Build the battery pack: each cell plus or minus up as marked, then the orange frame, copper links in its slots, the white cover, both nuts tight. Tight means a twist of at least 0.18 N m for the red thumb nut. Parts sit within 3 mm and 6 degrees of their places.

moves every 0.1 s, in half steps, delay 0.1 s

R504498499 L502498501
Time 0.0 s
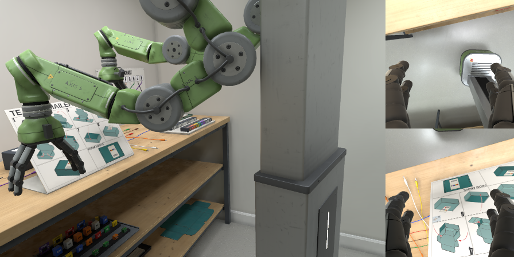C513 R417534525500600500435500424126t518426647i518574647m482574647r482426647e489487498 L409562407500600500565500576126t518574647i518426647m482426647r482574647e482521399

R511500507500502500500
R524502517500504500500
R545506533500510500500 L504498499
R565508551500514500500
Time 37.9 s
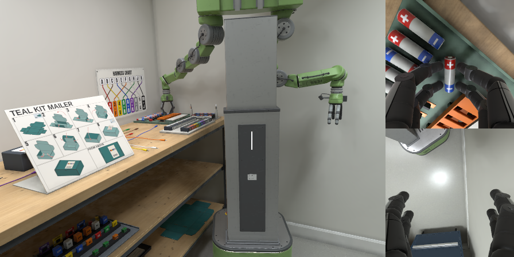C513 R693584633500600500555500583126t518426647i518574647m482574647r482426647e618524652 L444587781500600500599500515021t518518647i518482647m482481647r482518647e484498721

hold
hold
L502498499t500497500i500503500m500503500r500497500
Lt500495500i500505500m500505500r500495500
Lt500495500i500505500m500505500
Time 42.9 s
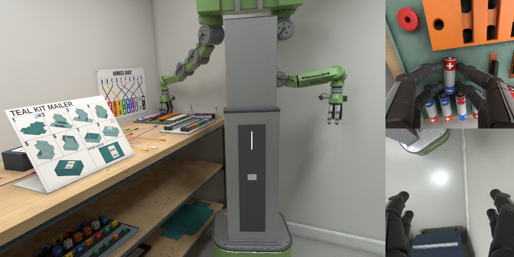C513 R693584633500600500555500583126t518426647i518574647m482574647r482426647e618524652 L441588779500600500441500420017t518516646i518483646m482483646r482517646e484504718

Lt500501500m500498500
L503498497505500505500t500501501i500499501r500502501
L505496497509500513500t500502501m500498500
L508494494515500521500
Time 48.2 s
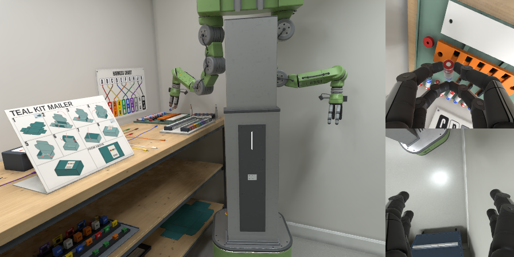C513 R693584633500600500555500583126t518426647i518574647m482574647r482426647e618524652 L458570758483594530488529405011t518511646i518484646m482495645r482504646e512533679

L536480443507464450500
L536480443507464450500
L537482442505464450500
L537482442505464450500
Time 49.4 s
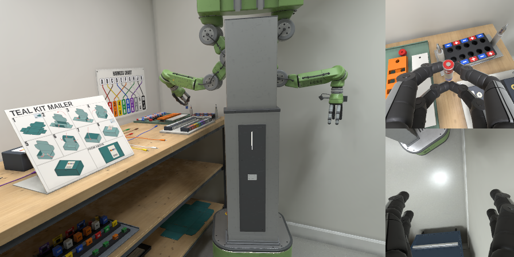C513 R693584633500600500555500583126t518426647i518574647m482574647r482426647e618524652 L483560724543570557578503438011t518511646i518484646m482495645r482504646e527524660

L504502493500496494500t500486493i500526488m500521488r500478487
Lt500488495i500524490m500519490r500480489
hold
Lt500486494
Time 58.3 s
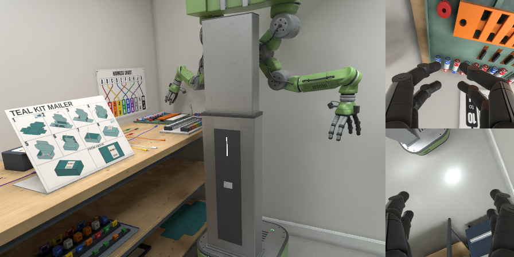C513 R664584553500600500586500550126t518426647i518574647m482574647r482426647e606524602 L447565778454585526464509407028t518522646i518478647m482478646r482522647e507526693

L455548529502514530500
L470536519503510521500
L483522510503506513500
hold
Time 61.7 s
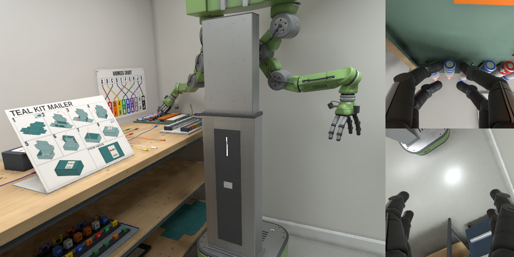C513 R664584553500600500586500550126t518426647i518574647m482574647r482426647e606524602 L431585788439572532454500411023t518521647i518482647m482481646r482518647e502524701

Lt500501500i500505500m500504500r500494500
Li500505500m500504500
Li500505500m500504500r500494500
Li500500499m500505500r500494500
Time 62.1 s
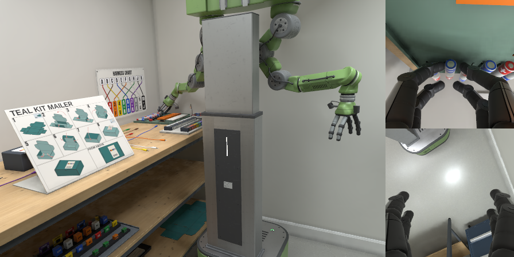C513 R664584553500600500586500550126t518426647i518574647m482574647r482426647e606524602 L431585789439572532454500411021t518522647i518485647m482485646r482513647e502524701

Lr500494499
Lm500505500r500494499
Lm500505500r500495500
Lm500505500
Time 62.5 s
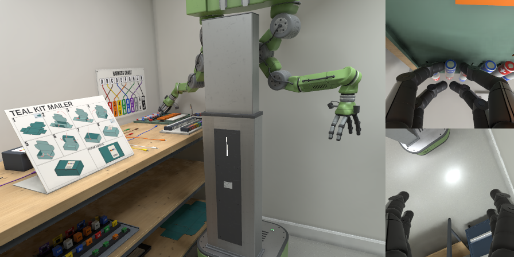C513 R664584553500600500586500550126t518426647i518574647m482574647r482426647e606524602 L431585789439572532454500411022t518522647i518484646m482490646r482506646e502524701

Li500499500m500505500
Lt500494498i500507497m500508496r500492496
Lt500482493i500524489m500524486r500475485
Lt500471486i500538477m500537473r500462471
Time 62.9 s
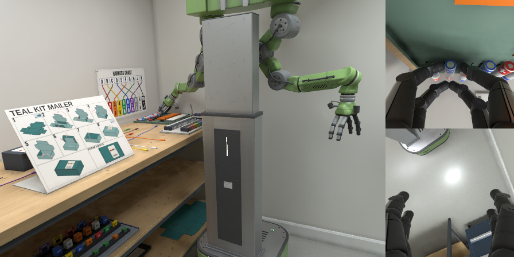C513 R664584553500600500586500550126t518426647i518574647m482574647r482426647e606524602 L431585789439572532454500411019t518521646i518486645m482493646r482505647e502524701

Lt500468483i500539474m500539469r500460467
Lm500539470
Lr500461469
L502494499
L502488499
L502476501
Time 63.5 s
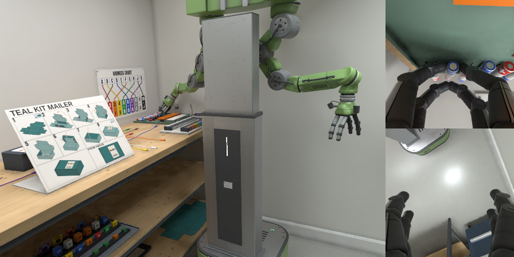C513 R664584553500600500586500550126t518426647i518574647m482574647r482426647e606524602 L431585788439572532454500411017t518521646i518487645m482494645r482503645e502524701

L502466499
L502462501
L500466500
L502470499
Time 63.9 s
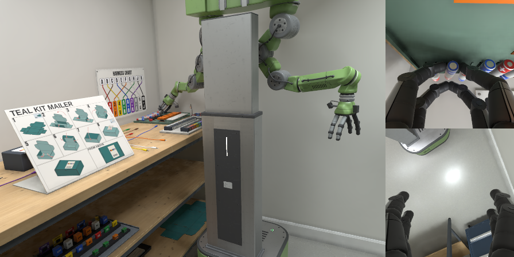C513 R664584553500600500586500550126t518426647i518574647m482574647r482426647e606524602 L431583789439573532454500411017t518521646i518487645m482494645r482503645e503525699

hold
hold
hold
hold
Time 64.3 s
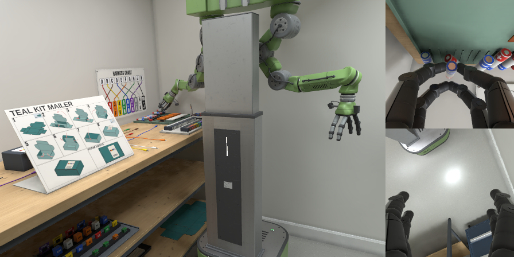C513 R664584553500600500586500550126t518426647i518574647m482574647r482426647e606524602 L431578789439572533454501411011t518516644i518489644m482494645r482503645e503524700

hold
hold
hold
Lt501473486i500538474
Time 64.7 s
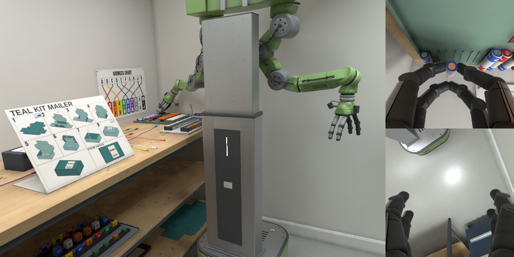C513 R664584553500600500586500550126t518426647i518574647m482574647r482426647e606524602 L431579789439572532454500411011t518516644i518489644m482494645r482503645e503524700

hold
L503496495
L515488490497500495500
L532476482492500490500
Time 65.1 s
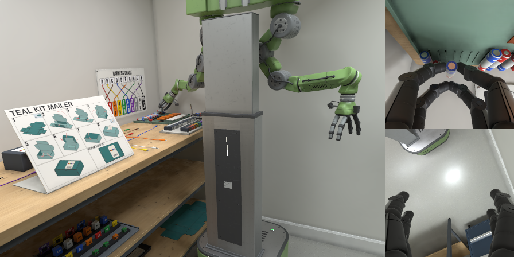C513 R664584553500600500586500550126t518426647i518574647m482574647r482426647e606524602 L431579788439572532454500411011t519516645i518489644m482494645r482503645e503524699

L553460471488500482500
L571458461484500475500
L582460456483502472500
L587464453481502470500
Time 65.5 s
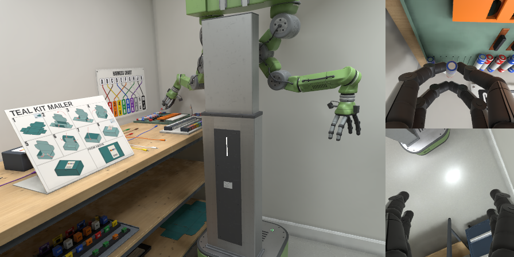C513 R664584553500600500586500550126t518426647i518574647m482574647r482426647e606524602 L445572782451583525454499411011t519516645i518489644m482494645r482503645e507526695

L590470450480500468500
L592474450478500467500
Re500498500 L594480451478502467500e510492501
L594482451478502465500e509490498
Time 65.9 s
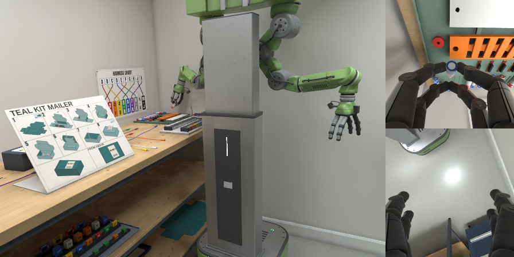C513 R664584553500600500586500550126t518426647i518574647m482574647r482426647e606523602 L465566771471595513452497412011t519516645i518489644m482494645r482503645e510525693

Re500504500 L592484450478502465500
L595484449476502467500
L595488449476500467500
L592490450478500467500
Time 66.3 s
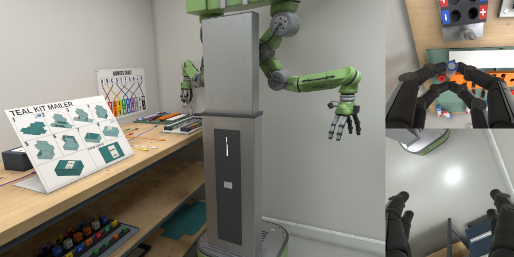C513 R664584553500600500586500550126t518426647i518574647m482574647r482426647e606524602 L483563762492600500450496414011t519516645i518489644m482494645r482503645e513521692

L595492449478502465500
L595498449478502465500
L595508449478500465500
L590518452478500467500
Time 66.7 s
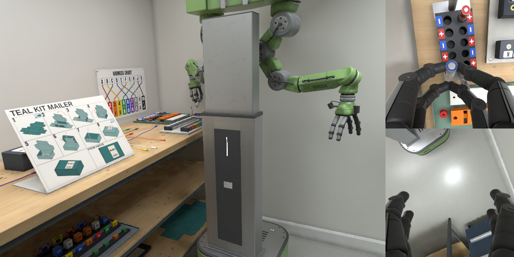C513 R664584553500600500586500550126t518426647i518574647m482574647r482426647e606524602 L504562751515598485448495415011t519516645i518489644m482494645r482503645e516513687

L578526457481500472500
L561530467485500477500
L537526479492500485500
L517518490496500493500t499474486i501538474
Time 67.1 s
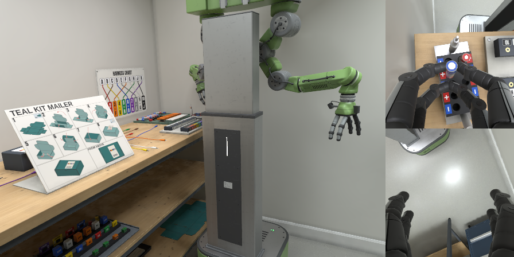C513 R664584553500600500586500550126t518426647i518574647m482574647r482426647e606524602 L522567742534590472446494416011t519516645i518489644m482494645r482503645e518510685

Lt499480491i501531482m500532479r500468478
L501502498t499486495i501523489m500524487r500475486
Lt500490497i501518492m500519490r500480489
Li501518492
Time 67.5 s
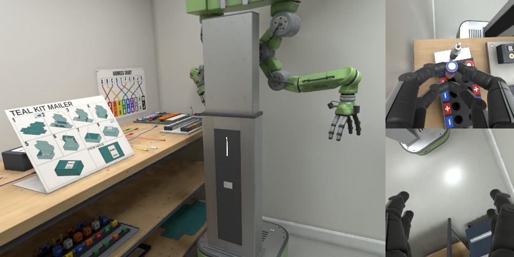C513 R664584553500600500586500550126t518426647i518574647m482574647r482426647e606524602 L524570741537588470446494416012t518517645i518489645m482494646r482504646e518511685

Lt500488495i501517492
L499500498502500501500
L499504498503502503500
L499510498503502505500e504506493
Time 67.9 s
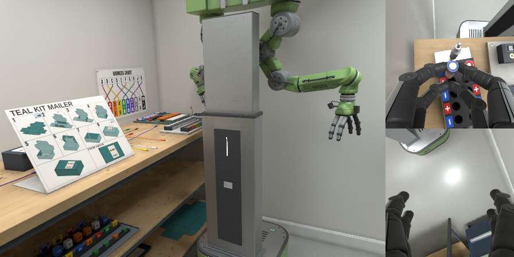C513 R664584553500600500586500550126t518426647i518574647m482574647r482426647e606524602 L524570741536589471446495416012t518518646i518489645m482494646r482504646e519512684

L499514498503500505500e504504493
L499518498e502506494
L501518498502500501500e501506498
L499520498t500487495i501517492m500521489r500479488e500506500
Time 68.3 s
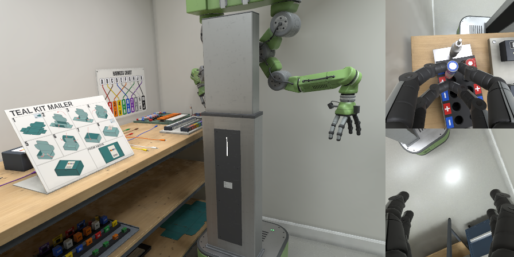C513 R664584553500600500586500550126t518426647i518574647m482574647r482426647e606524602 L524573741534590472446495416012t518517645i518489644m482494646r482504646e519513683

L499526498t500484493i501522489m500525485r500474484
L498522499t500480491i501525486m500529482r500470480
L498514499t500477489i501529483m500533478r500467476
L497512495t500474487i501533480m500536474r500463472
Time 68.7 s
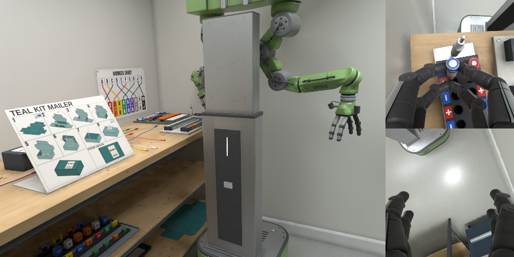C513 R664584552500600500586500550126t518426647i518574647m482574647r482426647e606524602 L524576741534590473446495416012t518517645i518490644m482494646r482504646e519514684

L497512495t500472485i501536477m500539470r500460469
Lt500472485i501536476r500460468
Li501536476
L497510497t499472485i501536476
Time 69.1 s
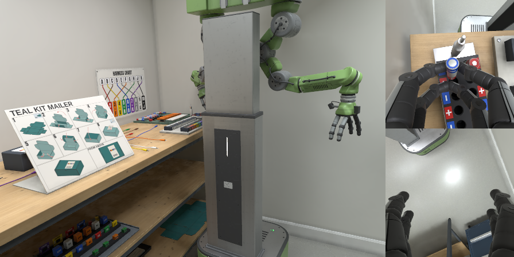C513 R664584552500600500586500550126t518426647i518574647m482574647r482426647e606524602 L524576741534590473446495416011t519517645i518490644m482494645r482503645e519514684

L497506497
L497498497
L497488497
L499478498i501536477r500461469
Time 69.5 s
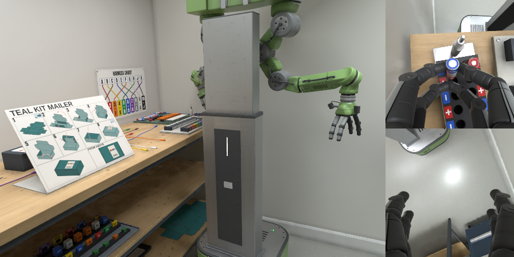C513 R664584552500600500586500550126t518426647i518574647m482574647r482426647e606524602 L524576741534590472446495416011t518517645i518490644m482494645r482503645e519513683

L499470498t500478490i501528485m500532479r500468478
L501470498t500484494i501520491m500524486r500476485
L501478498t500488496i501516494m500520490r500480489
L501488498i501516493e499484502
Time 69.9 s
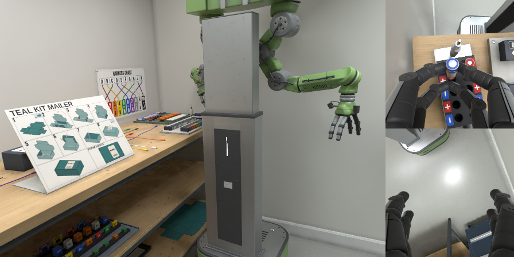C513 R664584553500600500586500550126t518426647i518574647m482574647r482426647e606524602 L523570741534590473446495416012t518517645i518489644m482494646r482503646e519510683

Re500496500 Li501517493e499486502
Li501517492
hold
hold
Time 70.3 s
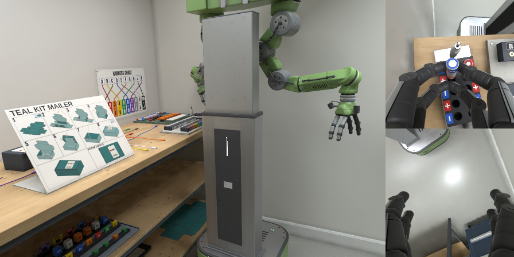C513 R664584553500600500586500550126t518426647i518574647m482574647r482426647e606524602 L523569741534590472446495416013t518518646i518489645m482493646r482504646e519508683

L499496498
L499494498
L498496499
L498500501501500502500
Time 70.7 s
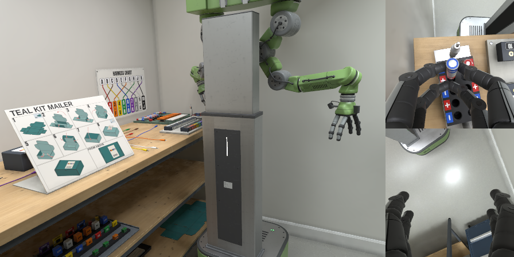C513 R664584553500600500586500550126t518426647i518574647m482574647r482426647e606524602 L523569741534590472446495416013t518518646i518489645m482493646r482504646e519507683

L496506501
L496508499
hold
hold
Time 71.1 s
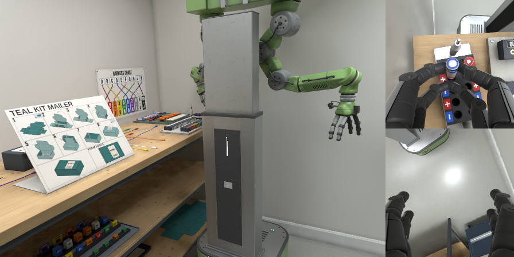C513 R664584553500600500586500550126t518426647i518574647m482574647r482426647e606524602 L523570741533590473446495416013t518518646i518489645m482493646r482504646e519508683

hold
L501502498501500502500
L501506498
L501510498501500502500
L500514500503500503500
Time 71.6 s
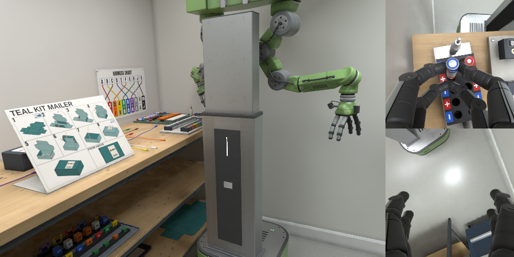C513 R664584553500600500586500550126t518426647i518574647m482574647r482426647e606524602 L522571741532591473446494416013t518518646i518489645m482493646r482504646e519509683

L500518500
L501518498
L499518498
L499520498
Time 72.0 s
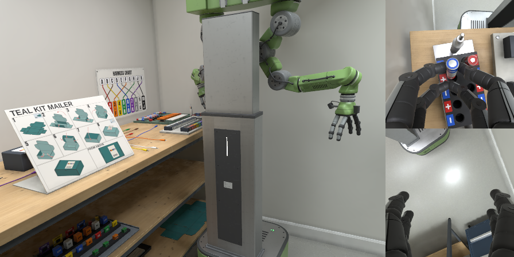C513 R664584553500600500586500550126t518426647i518574647m482574647r482426647e606524602 L523575741531592474446495416013t518518646i518489645m482493646r482504646e520512682

L499518498t500485494i501518492m500522488r500477487
L499520498t500482492i501522489m500526484r500473483
Lt500479490i501526486m500530481r500470480
Lt500485493i500521488m500532480r500469479
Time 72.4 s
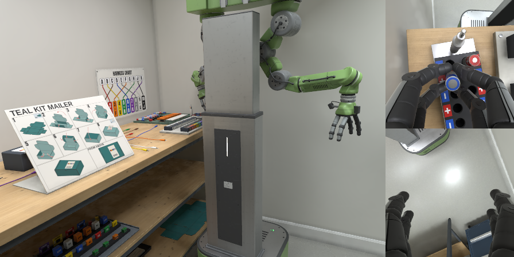C513 R664584552500600500586500550126t518426647i518574647m482574647r482426647e606524602 L523578741531592474446495416000t518509642i518498641m482494646r482503646e519514683

Lt500484492i500522486m500536476r500466475
L501498496t500506504i500492506m500501501r500501501
Lt500503504i500494506m500502501
Lt500502503i500496505
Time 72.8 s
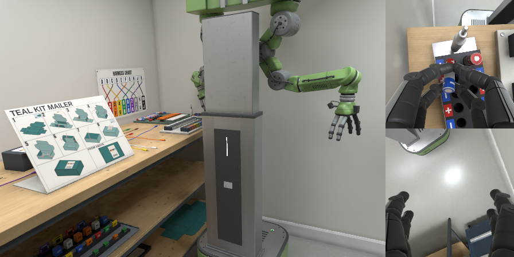C513 R664584553500600500586500550126t518426647i518574647m482574647r482426647e606524602 L523578741531592475446495416001t518512645i518495645m482493647r482506647e520514682

Lt500498501i500501502
Lt500495500
L498498499t500495500
L499494498t500495500
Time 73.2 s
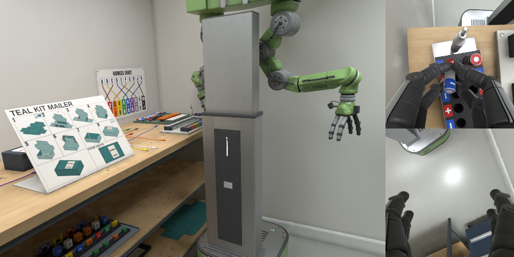C513 R664584553500600500586500550126t518426647i518574647m482574647r482426647e606524602 L522578741531592475446495416000t518509647i518495647m482493648r482507648e520514682

L501492498t500495498i500509496m500510496r500490496
Lt500489494i500518490m500519490r500481490
Lt500496497i500508496m500509496r500491496
Lt500497499i500506498m500507497r500493497
